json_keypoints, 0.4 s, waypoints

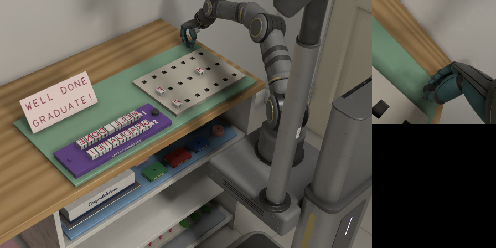R 661 -169 36, 0 0 -100, 100 3 0, 18, tips 13 22 105, 17 52 105, 4 52 106. Base. Camera -603 1011 1146, 55 -51 -66, -66 -75 3
{"arm": {"points": [660.9, -169.4, 155.5, 641.9, -170.0, 35.5, 679.6, -168.7, 35.5], "thumb": [13.2, 21.9, 104.7], "index": [17.5, 52.0, 105.1], "middle": [3.6, 52.4, 105.6]}, "base": [0.0, 0.0, 0.000]}

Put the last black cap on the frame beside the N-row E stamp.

{"arm": {"points": [633.1, -115.4, 191.7, 621.7, -115.9, 71.7, 644.4, -114.7, 71.7], "thumb": [13.8, 29.3, 103.4], "index": [17.8, 48.0, 104.5], "middle": [3.6, 49.7, 104.5]}}
